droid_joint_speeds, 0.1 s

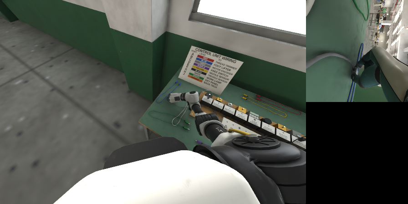R joints 26 21 26 -88 63 1, 539 -272 12, 75 13 -65, -16 99 0, 2, tips 15 36 124, 15 61 126, 7 45 63, -10 42 56, -22 41 51. Torso joints 433. Base. Head -12 57. Camera 60 -19 762, 52 -11 -84, -21 -98 0

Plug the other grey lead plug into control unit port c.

[-0.18, 0.09, 0.41, 0.05, 0.00, 0.29, 1.00, 0.001, -0.041, 0.025, 0.002, 0.034, 0.027, 0.000, 0.000, 0.000, 0.000, 0.000, 0.000, 0.000, 0.000, 0.000, 0.000, 0.000, 0.000, 0.00, 0.00, 0.00]
